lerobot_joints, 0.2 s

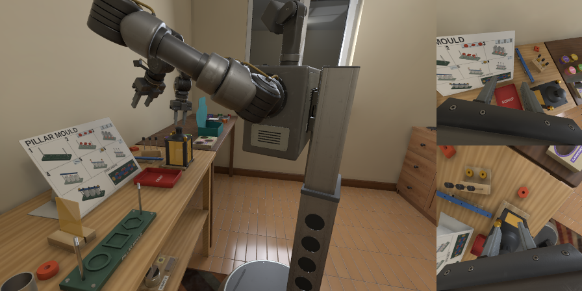R joints 106 11 -105 70 -79 16 -2, 633 -126 1013, 8 6 -99, -49 -87 -9, 36. L joints 123 33 -101 122 -76 -14 -9, 577 188 1150, 67 -9 -74, -13 -99 0, 50. Torso joints 721. Base. Camera -134 827 1267, 46 -84 -30, -87 -49 2
{"right_j1.pos": 105.5, "right_j2.pos": 11.4, "right_j3.pos": -104.8, "right_j4.pos": 69.6, "right_j5.pos": -78.8, "right_j6.pos": 15.9, "right_j7.pos": -1.8, "right_grip.pos": 32, "left_j1.pos": 123.0, "left_j2.pos": 33.0, "left_j3.pos": -100.6, "left_j4.pos": 122.0, "left_j5.pos": -75.6, "left_j6.pos": -14.4, "left_j7.pos": -8.5, "left_grip.pos": 45, "t1.pos": 721.3, "forward.pos": 0.0, "left.pos": 0.0, "turn_left.pos": 0.0}

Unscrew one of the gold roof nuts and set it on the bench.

{"right_j1.pos": 106.8, "right_j2.pos": 0.6, "right_j3.pos": -115.9, "right_j4.pos": 54.1, "right_j5.pos": -77.9, "right_j6.pos": 28.4, "right_j7.pos": -4.2, "right_grip.pos": 32, "left_j1.pos": 123.1, "left_j2.pos": 32.9, "left_j3.pos": -100.6, "left_j4.pos": 122.0, "left_j5.pos": -75.7, "left_j6.pos": -14.3, "left_j7.pos": -8.3, "left_grip.pos": 45, "t1.pos": 721.0, "forward.pos": -0.1, "left.pos": 0.0, "turn_left.pos": 0.0}
